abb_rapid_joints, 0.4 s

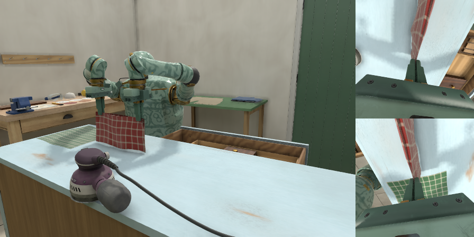R joints 130 -10 -95 43 -112 126 -73, 592 47 280, 0 0 -100, 99 -14 0, 2. L joints 136 35 -108 65 -111 123 -113, 628 285 279, 0 0 -100, -99 16 0, 2. Torso joints 174. Base. Camera 1395 838 486, -87 -43 -22, -44 90 -2
T_ROB_R: MoveAbsJ [130.1,-9.5,-94.9,42.7,-112.2,126.1,-72.9], vmax, fine, tool0;
T_ROB_R: g_MoveTo 2.4;
T_ROB_L: MoveAbsJ [135.9,34.7,-108.0,65.0,-110.9,123.2,-113.4], vmax, fine, tool0;
T_ROB_L: g_MoveTo 2.2;
Set_torso [174.1];
Set_base [0.0,0.0,0.0];

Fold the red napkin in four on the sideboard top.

T_ROB_R: MoveAbsJ [125.3,-1.5,-87.1,69.1,-115.8,122.9,-52.0], vmax, fine, tool0;
T_ROB_R: g_MoveTo 3.6;
T_ROB_L: MoveAbsJ [136.1,47.8,-105.5,88.3,-111.6,120.2,-100.9], vmax, fine, tool0;
T_ROB_L: g_MoveTo 0.6;
Set_base [0.1,0.0,0.0];
